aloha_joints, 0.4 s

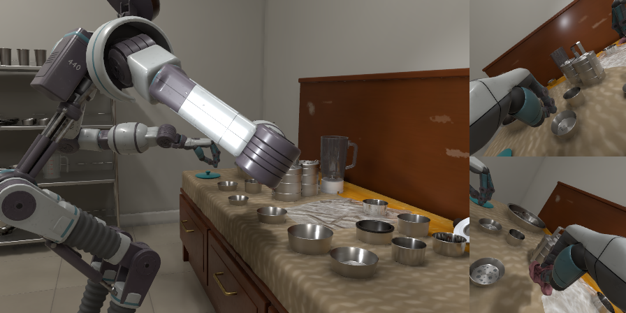R joints 60 61 -48 130 17 -43 47, 651 -155 703, 34 17 -92, 82 42 38, 0, tips 21 39 152, 30 58 153, 6 57 153. L joints 37 54 -26 127 10 -34 41, 662 200 685, 48 -19 -86, -79 33 -52, 0, tips 19 -60 148, 35 -56 152, 5 -64 154. Torso joints 288. Base. Camera -407 -1282 1012, 62 77 -16, 78 -62 1
[0.650, 0.943, -0.460, 2.217, 0.167, -0.600, 0.722, 0.00, 0.019, -0.060, 0.148, 0.035, -0.056, 0.152, 0.005, -0.064, 0.154, 1.042, 1.057, -0.844, 2.262, 0.303, -0.757, 0.812, 0.00, 0.021, 0.039, 0.152, 0.030, 0.058, 0.153, 0.006, 0.057, 0.153, 0.288, 0.000, 0.000, 0.000]

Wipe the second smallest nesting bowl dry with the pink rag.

[0.651, 0.943, -0.460, 2.216, 0.168, -0.600, 0.721, 0.00, 0.019, -0.050, 0.151, 0.033, -0.065, 0.155, 0.005, -0.065, 0.155, 1.126, 0.991, -0.903, 2.216, 0.389, -0.740, 0.703, 0.00, 0.024, 0.064, 0.143, 0.028, 0.042, 0.146, 0.007, 0.052, 0.150, 0.288, 0.000, 0.000, 0.000]
